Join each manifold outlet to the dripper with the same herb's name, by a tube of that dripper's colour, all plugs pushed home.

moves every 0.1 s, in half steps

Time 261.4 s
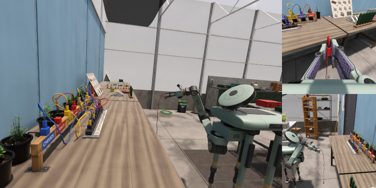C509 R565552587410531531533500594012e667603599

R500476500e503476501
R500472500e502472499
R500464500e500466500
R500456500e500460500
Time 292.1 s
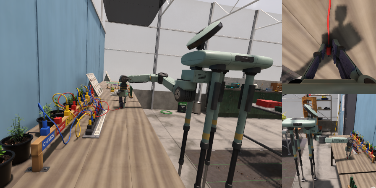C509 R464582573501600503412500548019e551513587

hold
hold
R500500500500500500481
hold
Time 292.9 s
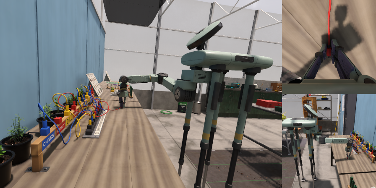C509 R464583573501600503412500548013e551514587

hold
hold
hold
hold
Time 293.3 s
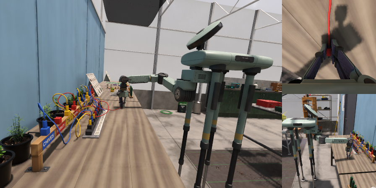C509 R464583573501600503412500548012e551514587

R495472498
R490442495498500501500
R482408492496500501500
R479388489496502501500
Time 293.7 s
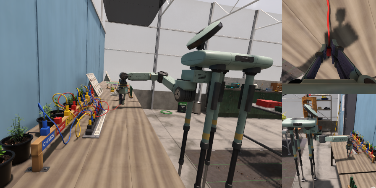C509 R462573573501600502412500548012e551510585

R475372484494502502500
R474368480491504505500
R472368476488504507500
R471368472486506507500
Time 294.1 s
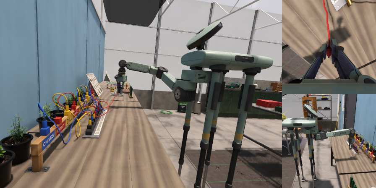C509 R456546569497600496414500550012e547500580

R471372466482508509500
R471370460479510512500
R470372451476512515500
R470376445473514518500
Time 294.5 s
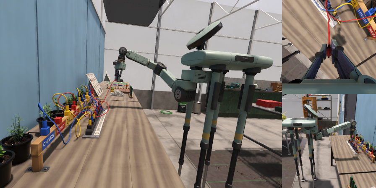C509 R450519561488598482417500556012e541492574

R468384435470516522500e485486482
R467388427466518525500e488496490
R465396415465520527500e491510499
R466402406463524533500e495518510
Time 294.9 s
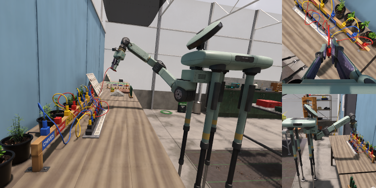C509 R444498548472590467423500564012e538491571

R467416397464524534500e496532518
R470422388464526536500e503528520
R470434377466528536500
R473446372470528534500e504516511
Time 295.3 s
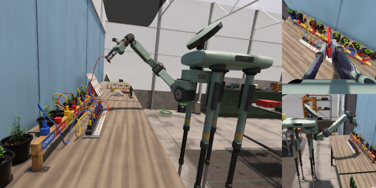C509 R436480524443568455438500578012e539494574

R474460369474526535500e493516505
R475470366476526534500e478512493
R477480366481526530500e459516481
R480486363485526529500e435516462
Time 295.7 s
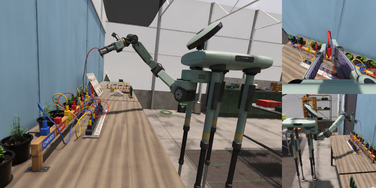C509 R431473501424549458452500587012e534497572

R479494361487526528500e423512445
R480502363490524525500e417510430
R483508366493524522500e410512411
R485514363494524519500e407512391
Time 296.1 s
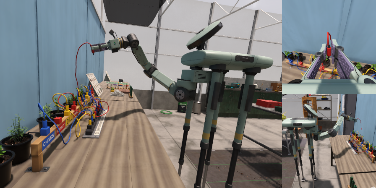C509 R426473470409529471470500595012e517499558

R483520366493524517500e419506382
R484526368495524517500e436494374
R487534371497522514500
R488542373498522511500
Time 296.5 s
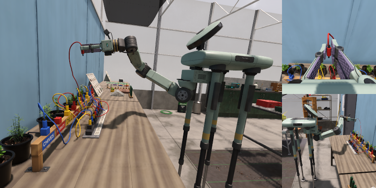C509 R423477446403519485484500599012e502498533

R487554377500522511500
R488566383502520510500
R488580391502518510500e484518372
R490592402501516508500e491524380
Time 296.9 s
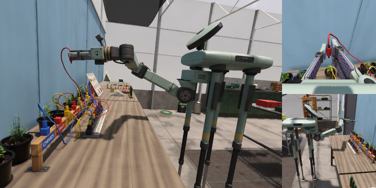C509 R419490418401510501501500600012e496500505

R491606416501514508500
R492618431500512506500e497544410
R493630445500510506500e504534422
R495628462501508504500e509520435
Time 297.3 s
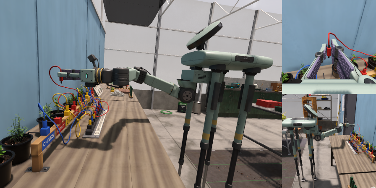C509 R417513403401504510510500600012e495507485

R497630475501506502500e508520446
R498626484501504502500e509518454
R499606492e504524464
R499580496
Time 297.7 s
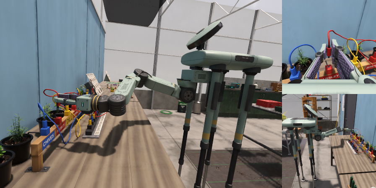C509 R417536399401502513513500599012e497512475

R500540500
R500516500
hold
hold
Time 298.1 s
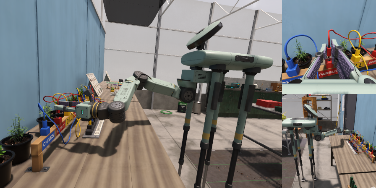C509 R417544399401503513513500599012e496515475

hold
hold
R500498500
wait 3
R497506503499500498500
R495514504
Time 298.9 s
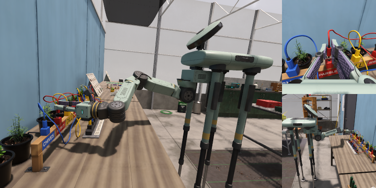C509 R417544399401503513513500599012e496515475

R496520501e501502497
R499520498e504500492
R502522499502500499500e505496490
R500526500e504500492
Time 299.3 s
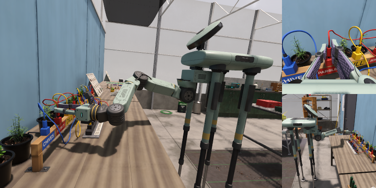C509 R416547399401503513513500599012e496515474

R500530500e502504493
R498534501
R498538501
R498542501
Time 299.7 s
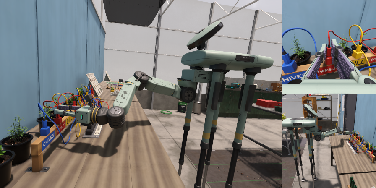C509 R416549399401501513513500599012e497515472

R497542499
R497542499
R496544501
hold
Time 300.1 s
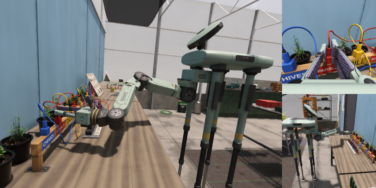C509 R417549399401499513513500599012e497516472

R496544501500500489500
hold
R496542501
R496532501
R496520501
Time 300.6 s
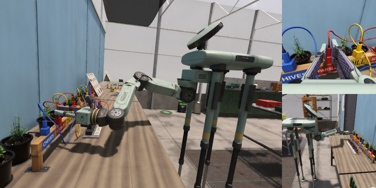C509 R417549399401499513513501599012e497516472

R496508501
R498496501
R498494501
hold
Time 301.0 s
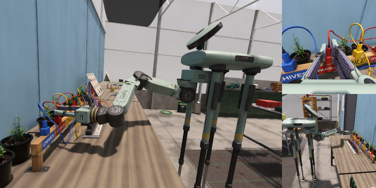C509 R416549399401504513513500599012e497515473

hold
hold
R500500500
hold
hold
hold
R500500500500500500500
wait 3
R500500500500500500510
hold
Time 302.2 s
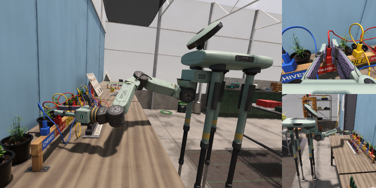C509 R416549399401504513513500599014e497515473

hold
hold
hold
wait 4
R502502499
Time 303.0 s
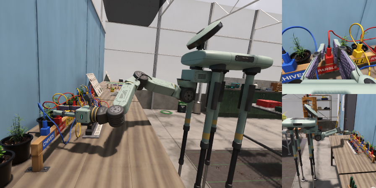C509 R416549399401504513513500599022e497515473

hold
hold
R502498499
R523494498
R545484496
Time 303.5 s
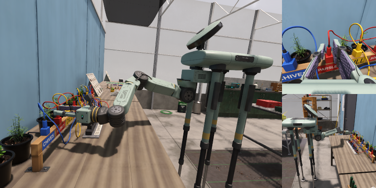C509 R417549399401504513513500599022e497514473

R557466494
R561448493
R564430494
R570420494500500500528
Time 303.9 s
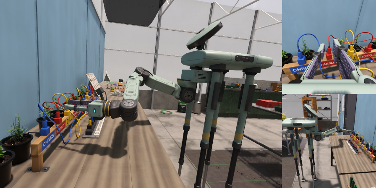C509 R429541397401504513513500599022e499507474

R576424494
R579436490
R573454491e521464488
R561468493
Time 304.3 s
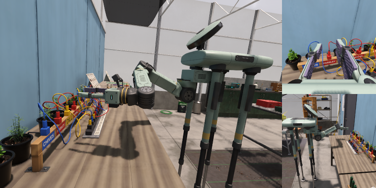C509 R446526395401504512512500599044e502498474

R537484497
hold
R500502500
hold
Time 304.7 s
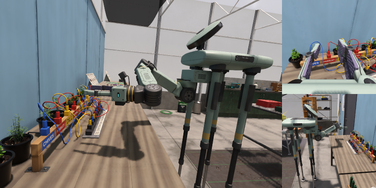C509 R451524395401504513513500599050e504496473

hold
hold
hold
hold
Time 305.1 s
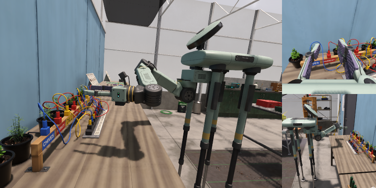C509 R451524394401504513513500599050e504496473

hold
hold
hold
hold
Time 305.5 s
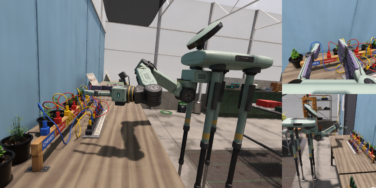C509 R451524395401504513513500599050e504496473

done
